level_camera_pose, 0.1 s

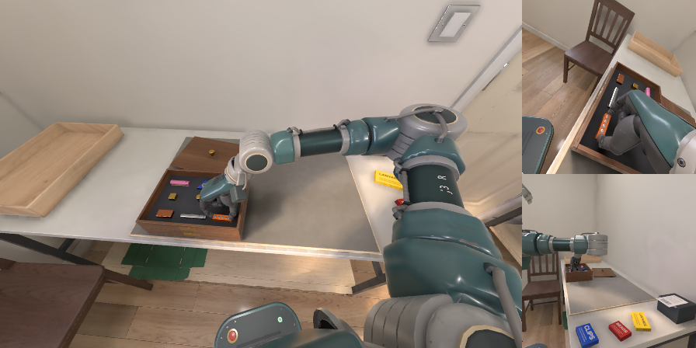R -111 436 230, 3 98 -20, -99 5 9, 26, tips 15 19 124, 15 75 125, 6 44 64, -10 43 57, -22 42 52. Base. Head -14 49. Camera 515, 0 76 66, 100 0 0
R472609307503598480401505509026t500500500i500500500m500500500r500500500l500500500 B500500500 E500500

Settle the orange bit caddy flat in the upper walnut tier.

R472610307503598480401504509025m500501500r500500499l501500499 E501500
